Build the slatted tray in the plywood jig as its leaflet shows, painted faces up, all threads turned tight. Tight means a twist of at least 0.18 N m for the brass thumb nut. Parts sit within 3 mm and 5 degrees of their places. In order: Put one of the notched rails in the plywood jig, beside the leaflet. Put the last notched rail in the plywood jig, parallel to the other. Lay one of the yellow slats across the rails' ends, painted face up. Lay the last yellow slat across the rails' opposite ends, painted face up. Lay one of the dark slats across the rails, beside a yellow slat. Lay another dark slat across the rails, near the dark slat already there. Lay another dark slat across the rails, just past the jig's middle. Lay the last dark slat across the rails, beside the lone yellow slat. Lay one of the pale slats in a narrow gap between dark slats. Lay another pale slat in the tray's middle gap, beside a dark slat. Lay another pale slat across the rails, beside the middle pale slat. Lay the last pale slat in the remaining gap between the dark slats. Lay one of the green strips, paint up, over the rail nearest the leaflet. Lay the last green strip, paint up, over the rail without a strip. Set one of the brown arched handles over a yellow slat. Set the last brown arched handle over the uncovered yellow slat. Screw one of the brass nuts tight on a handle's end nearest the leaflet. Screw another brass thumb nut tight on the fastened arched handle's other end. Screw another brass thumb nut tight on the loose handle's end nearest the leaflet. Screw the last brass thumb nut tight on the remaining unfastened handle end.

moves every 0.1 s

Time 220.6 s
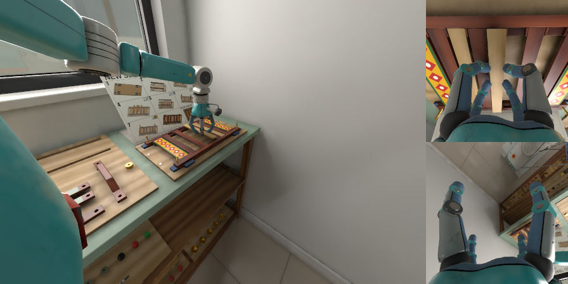C532 R576483283500600500426500567126t500427623i572500623m500572623r428500623e606458224 L492569384500600500505500400032t500522622i523500623m500477623r478500623e438498339 E542532

L499504499i485498494m501515494r514498494
L500503500501500500500i485498494m501515494r514498494
L500501501i485498494m501515494r515498494
L499500499i485498494m501514494r515498494
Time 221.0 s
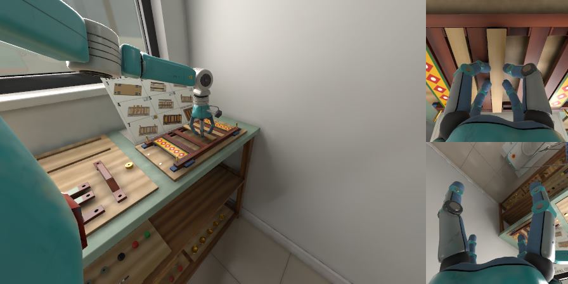C532 R576483283500600500426500567126t500427623i572500623m500572623r428500623e606458224 L493570385500600501506501400032t500522622i523500622m500477623r478500623e439498339 E542532

L498500497i485498494m501514494r515498494
L498500497499500500500i485498494m501514494r515498494
L500500497i485498494m501514494r515498494
L502500498499500499500i485498494m501514494r515498494
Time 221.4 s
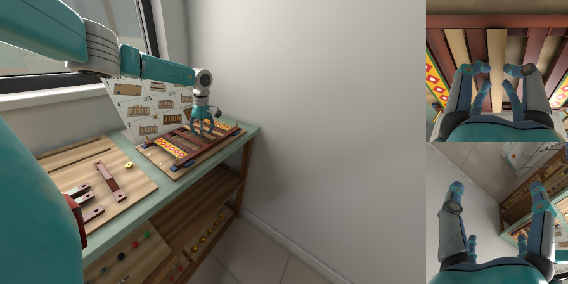C532 R576483283500600500426500567126t500427623i572500623m500572623r428500623e606458224 L492570384500600500506500400032t500522622i523500623m500477623r478500623e438498339 E542532

L503500500499500499500i485498494m501514494r515498494
L500500500i485498494m501514494r515498494
L498500498i485498494m501514495r515498494
Li485498494m501514495r515498494
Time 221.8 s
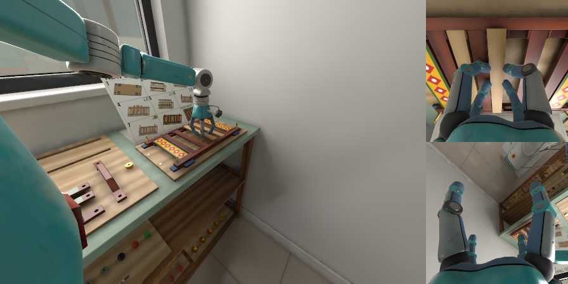C532 R576483283500600500426500567126t500427623i572500623m500572623r428500623e606458224 L493570384501600500506500400032t500522622i523500623m500477622r478500623e438499339 E542532

L498500499i485498494m501514495r515498494
L498500500i485498494m501514495r515498494
Li485498494m501514495r515498494
Li485498494m501514495r515498494
Li485498494m501514495r515498494
L498500500500500501500i485498494m501514495r515498494
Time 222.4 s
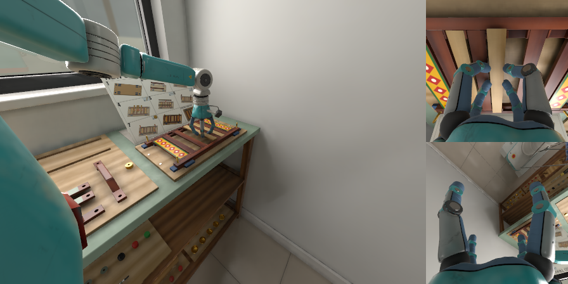C532 R576483283500600500426500567126t500427623i572500623m500572623r428500623e606458224 L493570384501600500506500400032t500522622i523500623m500477623r478500623e438499339 E542532

L498500501i485498494m501514495r515498494
L499501502501500502500i485498494m501514495r515498494
L498501501i485498494m501514495r515498494
L497501498i485498494m501514495r515498494
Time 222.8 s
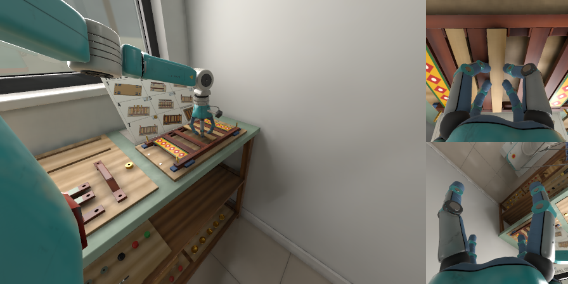C532 R576483283500600500426500567126t500427623i572500623m500572623r428500623e606458224 L493570384499600501505501400032t500522622i523500622m500477623r478500623e439498339 E542532

Li485498494m501514494r515498494
L499501499i485498494m501514494r515498494
L501501499i486498494m501514494r515498494
L500501498i486498494m501514494r515498494
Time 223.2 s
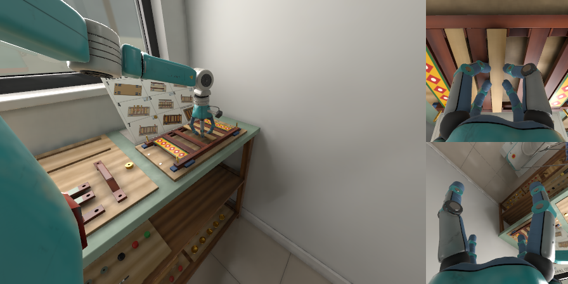C532 R576483283500600500426500567126t500427623i572500623m500572623r428500623e606458224 L493570384499600501506501400032t500522622i523500622m500477623r478500623e439498339 E542532

L498501497i486498494m501514495r515498494
L498500498499500499500i486498495m501514495r515498494
Li486498495m501514495r515498494
L499500500499500499500i486498494m501514494r515498494
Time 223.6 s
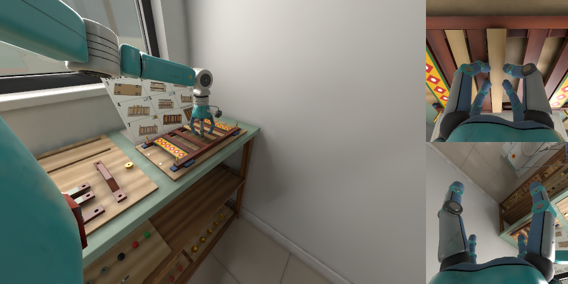C532 R576483283500600500426500567126t500427623i572500623m500572623r428500623e606458224 L493570384501600500506500400032t500522622i523500623m500477623r478500623e438498339 E542532

Li485498494m501514494r515498494
Li485498494m501514495r515498494
L499500499i485498494m501514495r515498494
Li485498494m501514495r515498494
L499498499i485498494m501514495r515498494
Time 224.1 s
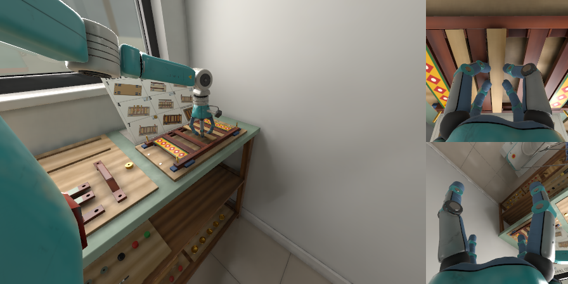C532 R576483283500600500426500567126t500427623i572500623m500572623r428500623e606458224 L493570384501600500506500400032t500522622i523500623m500477623r478500623e438498339 E542532

L499496499i485498494m501514495r515498494
L499494500i485498494m502514494r515498494
L499492500i485498494m502515494r515498494
L500494499i485498494m502515494r515498494
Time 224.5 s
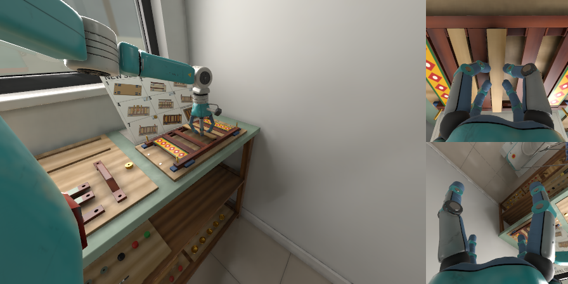C532 R576483283500600500426500567126t500427623i572500623m500572623r428500623e606458224 L492569384501600500506500400032t500522622i523500623m500477623r478500623e438498339 E542532

Li485498494m502515494r515498494
L500498499i485498494m502515494r515498494
Li485498494m502515494r515498494
L499499500i485498494m502515494r515498494
L499501500500500501500i485498494m502515494r515498494
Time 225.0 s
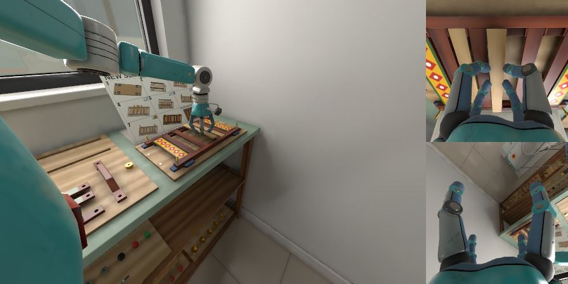C532 R576483283500600500426500567126t500427623i572500623m500572623r428500623e606458224 L492569384501600500506500400032t500522622i523500623m500477623r478500623e438497339 E542532

L499502500501500501500i485498494m502515494r515498494
L499503500i485498494m502515494r515498494
L499504500i485498494m502515494r515498494
L500502501i485498494m502515494r515498494
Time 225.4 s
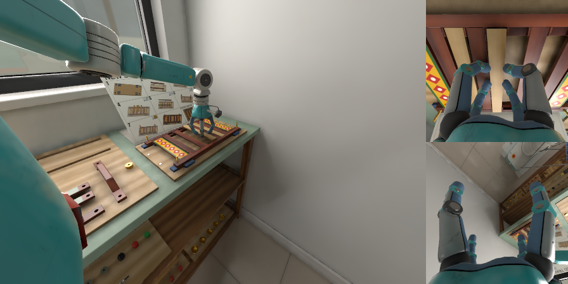C532 R576483283500600500426500567126t500427623i572500623m500572623r428500623e606458224 L493570384500600501506501400032t500522622i523500623m500477623r478500623e439498339 E542532

L500500501i485498494m502514494r515498494
L498500498i485498494m502514494r515498494
L497500496i486498494m502514494r515498494
L498500496499500500500i486498494m502514494r515498494
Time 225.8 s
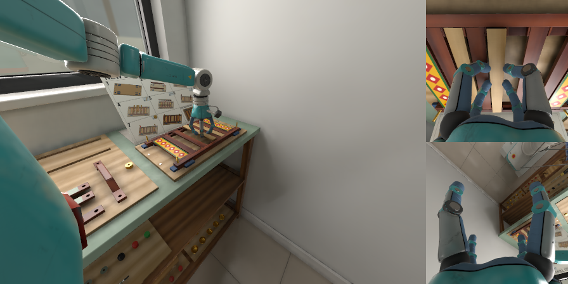C532 R576483283500600500426500567126t500427623i572500623m500572623r428500623e606458224 L492570384500600501506501400032t500522622i523500622m500477623r478500623e438498339 E542532

L501500496i486498494m502514494r515498494
L503500498499500499500i486498494m502514494r515498493
L504500501i486498494m502514494r515498493
L501500500i486498494m502514495r515498494
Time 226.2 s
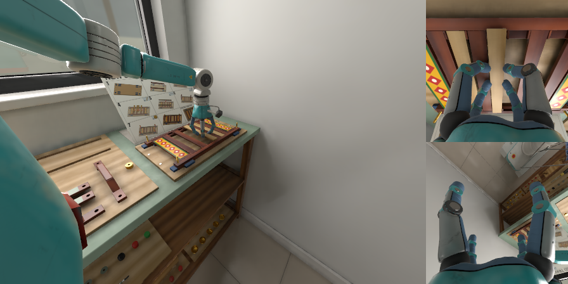C532 R576483283500600500426500567126t500427623i572500623m500572623r428500623e606458224 L493570384501600500506500400032t500522622i523500622m500477622r478500623e439498339 E542532

L498500497i486498494m502514495r515498494
L496500497i486498494m502514495r515498494
L497500500i486498494m502514494r515498494
Li486498494m502514494r515498494
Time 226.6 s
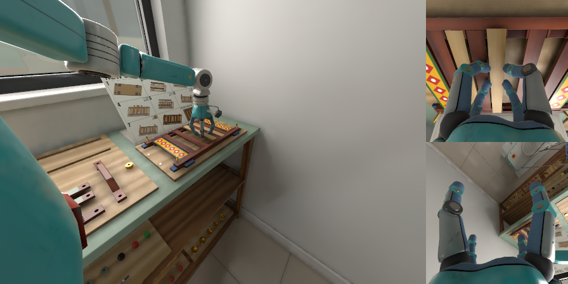C532 R576483283500600500426500567126t500427623i572500623m500572623r428500623e606458224 L493570384501600500506500400032t500522622i523500622m500477622r478500623e438498339 E542532

L499500501i486498494m502514495r515498494
Li486498494m502514495r515498494
L499500500i486498494m502514495r515498494
Li486498494m502514495r515498494
Li486498494m502514495r515498494
L500500500i486498494m502514495r515498494
L502500500499500499500i486498494m502514495r515498494
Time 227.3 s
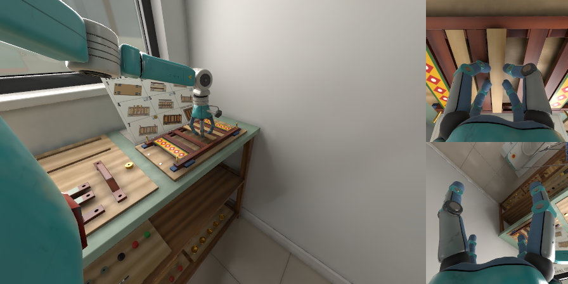C532 R576483283500600500426500567126t500427623i572500623m500572623r428500623e606458224 L493570384501600500506500400032t500522622i523500622m500477622r478500623e438498339 E542532

L501500499i486498494m502514495r515498493
L499500497i486498494m502514495r515498493
L497500496i486498494m502514495r515498493
L498500499i486498494m502514495r515498494
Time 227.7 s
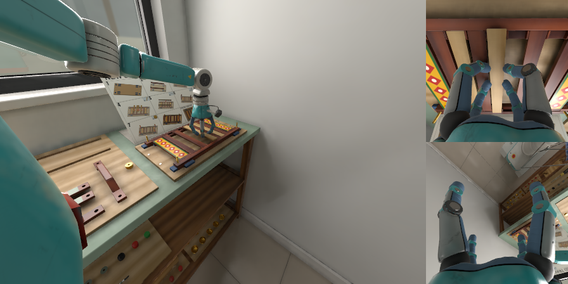C532 R576483283500600500426500567126t500427623i572500623m500572623r428500623e606458224 L493570383502600499506499400032t500522622i523500622m500477623r478500623e438498339 E542532

L499500502i486498494m502514494r515498494
L500500503i486498494m502514495r515498494
L498500500i486498494m502514495r515498494
L497500497i486498494m502513495r515498493
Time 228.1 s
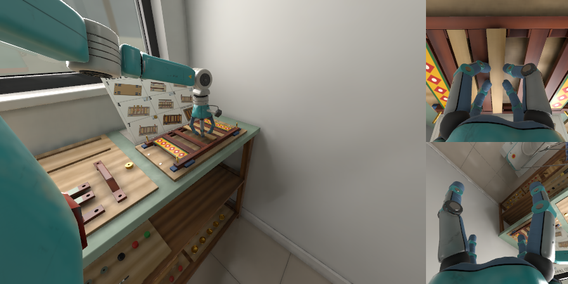C532 R576483283500600500426500567126t500427623i572500623m500572623r428500623e606458224 L493570384502600499506499400032t500522622i523500622m500477623r478500623e438498339 E542532

L498500498500500501500i486498494m502514495r515498494
L499501500500500502500i486498494m502514495r515498494
Li486498494m502514495r515498494
Li486498494m502514495r515498494
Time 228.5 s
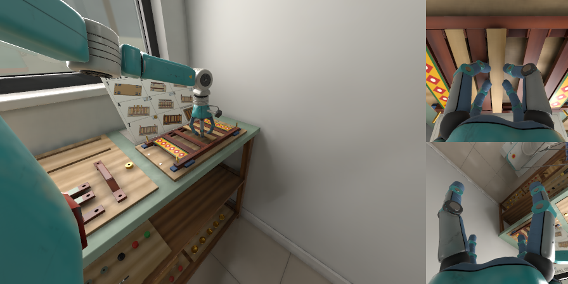C532 R576483283500600500426500567126t500427623i572500623m500572623r428500623e606458224 L493570384501600499506499400032t500522622i523500622m500477623r478500623e439498339 E542532

Li486498494m502514495r515498494
Li486498494m502513495r515498494
L499500499i486498494m502513495r515498493
L499499499i486498494m502513495r515498493
L499497500i486498494m502514495r515498493
L499494500i486498494m502514495r515498494
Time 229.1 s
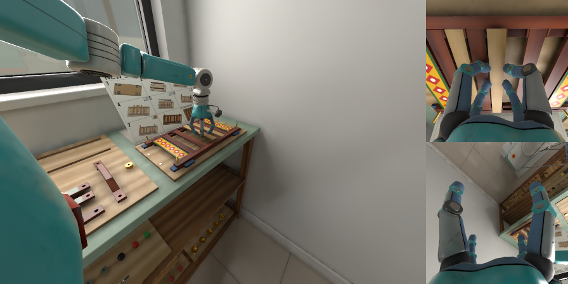C532 R576483283500600500426500567126t500427623i572500623m500572623r428500623e606458224 L493570384500600499506499400032t500522622i523500622m500477623r478500623e439498339 E542532

L500492500i486498495m502514495r515498494
L500493499i486498494m502514494r515498494
Li486498494m502515494r515498494
Li485498494m502515494r515498494
Li485498494m502514494r515498494
Li486498494m502514494r515498494
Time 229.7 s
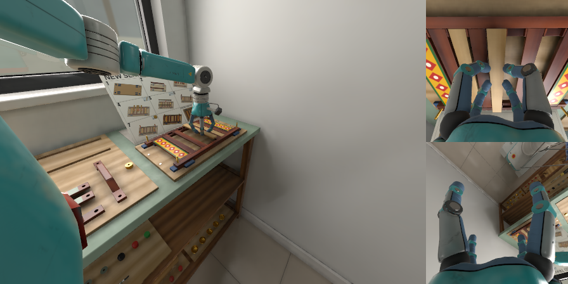C532 R576483283500600500426500567126t500427623i572500623m500572623r428500623e606458224 L493568384500600499506499400032t500522622i523500623m500477623r478500623e438497339 E542532

L499501499i486498494m502514494r515498494
L499504499i486498494m502514494r515498494
L500504499i485498494m502514494r515498494
L500502500i485498494m502514494r515497494
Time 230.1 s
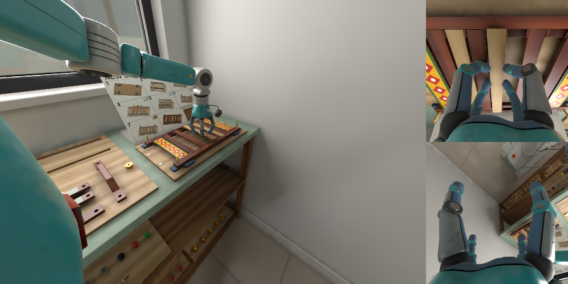C532 R576483283500600500426500567126t500427623i572500623m500572623r428500623e606458224 L493570384500600499506499400032t500522622i523500623m500477623r478500623e439498339 E542532

L499500500i486498494m502514494r515497494
L499500499i485498494m502514495r515497494
Li485498494m502514495r515497494
Li485498494m502514495r515497494
Li485497494m502514494r515497494
Li486497494m502514494r515497494
L499500500500500500500t500494497i490498496m501510496r510498496
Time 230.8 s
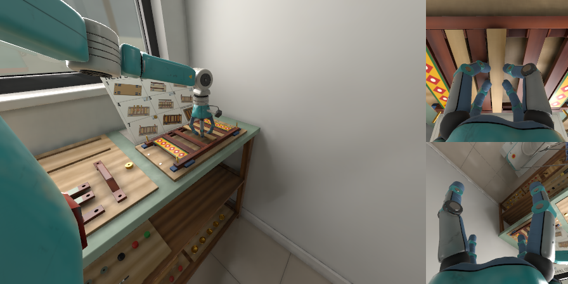C532 R576483283500600500426500567126t500427623i572500623m500572623r428500623e606458224 L493570384501600499506499400032t500522622i523500623m500477623r478500623e439498339 E542532

Lt500498499i497499499m500503499r503499499
Lt500501500i501500500m500499500r499500500
Lt500502500i502500500m500498500r498500500
Lt500503500i503500500m500496500r497500500
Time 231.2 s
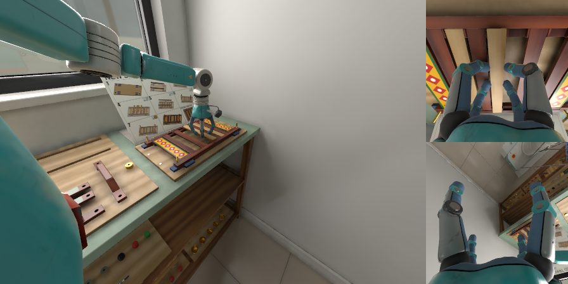C532 R576483283500600500426500567126t500427623i572500623m500572623r428500623e606458224 L493570384501600500506500400036t500525623i525500622m500476622r475500623e439498339 E542532

Lt500504500i505500500m500495501r495500500
Lt500505500i506500501m500493501r494500500
Li507500501m500493501
Li506500501m500492501r498500500
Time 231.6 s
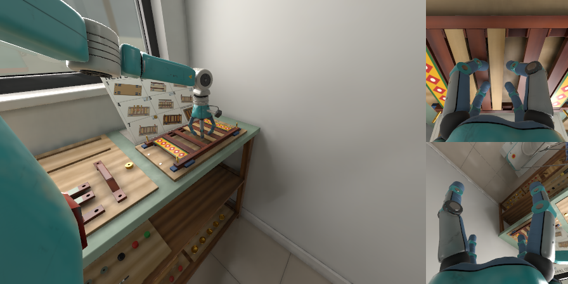C532 R576483283500600500426500567126t500427623i572500623m500572623r428500623e606458224 L493570384501600500506500400045t500530623i529500623m500472622r469500624e439498339 E542532

Li506500501
L500499499m500494501
L500497499
L499493499
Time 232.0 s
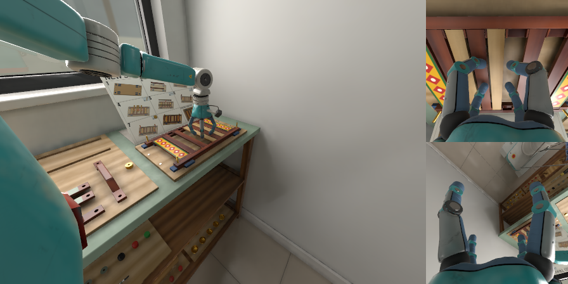C532 R576483283500600500426500567126t500427623i572500623m500572623r428500623e606458224 L493570384500600499506499400051t500530623i533500623m500466623r469500624e438498339 E542532

L499487500i500500501m500500501
L500485500i497500500m500503500
L500489499
Lm500503499
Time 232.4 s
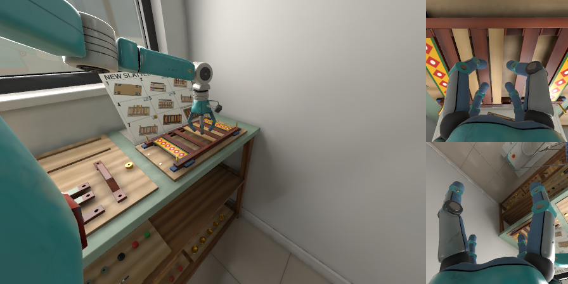C532 R576483283500600500426500567126t500427623i572500623m500572623r428500623e606458224 L492566384500600500506499400049t500530623i532500624m500468624r469500624e437496339 E542532

hold
Lm500501500
L500498499i498500499m500501500r502500499
L500495499t500497500i493500498m500506499r507500498
L498490499501500500500t500501501i499500500m500501500r501500500
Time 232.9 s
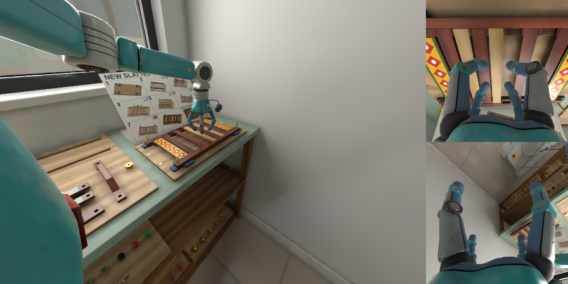C532 R576483283500600500426500567126t500427623i572500623m500572623r428500623e606458224 L493565384500600500506499400044t500529623i528500622m500472623r473500622e437495339 E542532

L492484497t500497500i494500499m500506499r506500499
L485483493t500500501i502500501m500498501r497500501
L478488491
L476495490t500501500
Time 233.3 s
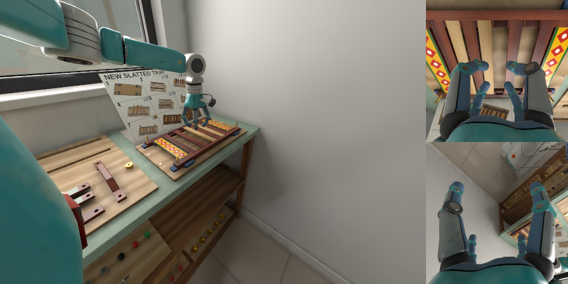C532 R576483283500600500426500567126t500427623i572500623m500572623r428500623e606458224 L486559381500600500506500400044t500529624i528500623m500471623r471500623e429492339 E542532

L481498492i502500500
L489498495m500499500
L495498497
hold
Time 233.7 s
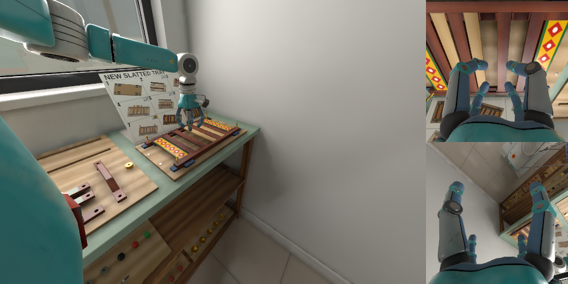C532 R576483283500600500426500567126t500427623i572500623m500572623r428500623e606458224 L481559379500600500506500400046t500529623i529500623m500470624r470500623e423490338 E542532

hold
hold
L500499500 B497500500
B489500500
B478500500
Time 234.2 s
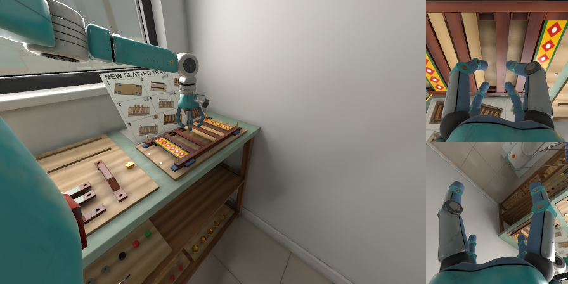C532 R576484283500600500426500567126t500427623i572500623m500572623r428500623e605458223 L481560379500600500506500400046t500529623i530500623m500470624r470500623e422490337 E542532

B467500500
B457500500
B448500500
B441500500
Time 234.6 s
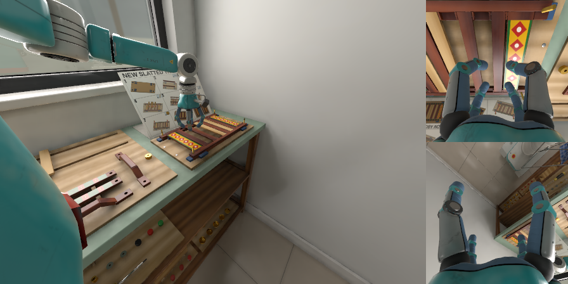C532 R576483283500600500426500567126t500427623i572500623m500572623r428500623e606458224 L481560379500600500506500400046t500529623i530500623m500470624r470500623e423490338 E542532

B436500500
B433500500
B433500501
B434500501
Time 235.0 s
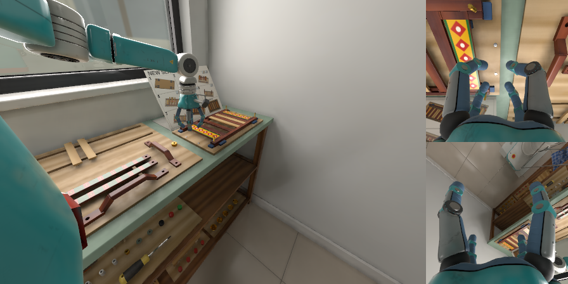C532 R576483283500600500426500567126t500427623i572500623m500572623r428500623e606458224 L482559380500600500506500400046t500529623i530500623m500470624r470500623e423490339 E542532

B438500501
B444500501
L500499500 B452500501
B461500501
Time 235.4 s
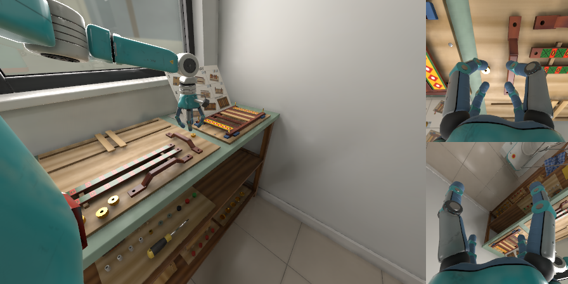C532 R576483283501600500426500567126t500427623i572500623m500572623r428500623e606458224 L482559380501600500506500400046t500529623i530500623m500470624r470500623e424490339 E542532

B471500501
B483500501
hold
hold
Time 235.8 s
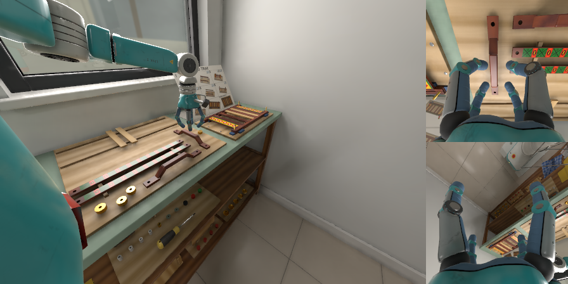C532 R576483283501600500426500567126t500427623i572500623m500572623r428500623e606458224 L482559380501600500506500400046t500529623i530500623m500470624r470500623e424490339 E542532

hold
hold
hold
hold
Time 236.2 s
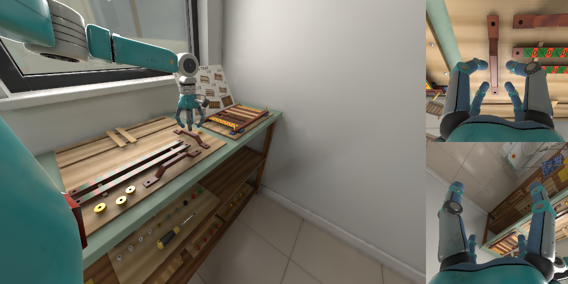C532 R576483283500600500426500567126t500427623i572500623m500572623r428500623e606458224 L481559379500600500506500400046t500529623i530500623m500470624r470500623e423490339 E542532

hold
L495499500
L487498500
L476498501
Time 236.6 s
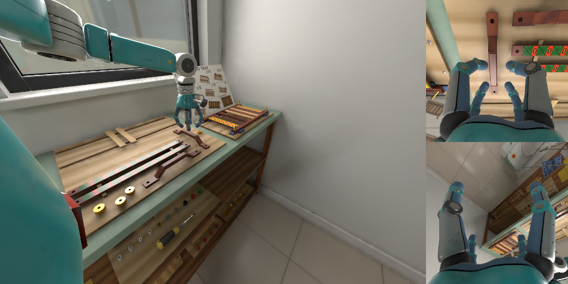C532 R576483283500600500426500567126t500427623i572500623m500572623r428500623e606458224 L479559380500600500506500400046t500529623i530500623m500470624r470500623e421490338 E542532

L466499501
L453499503
L444498504
L438498504
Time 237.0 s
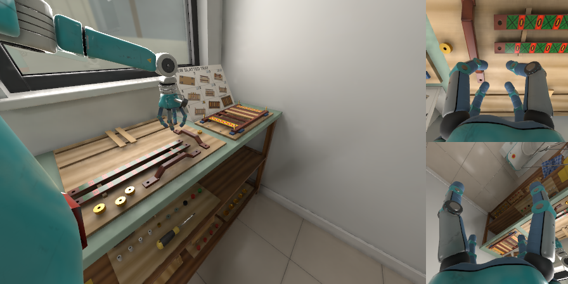C532 R576483283500600500426500567126t500427623i572500623m500572623r428500623e606458224 L461559381500600500506500400046t500529623i530500623m500470624r470500623e409485334 E542532

L435499504
L434499504
L435499504
L436501504
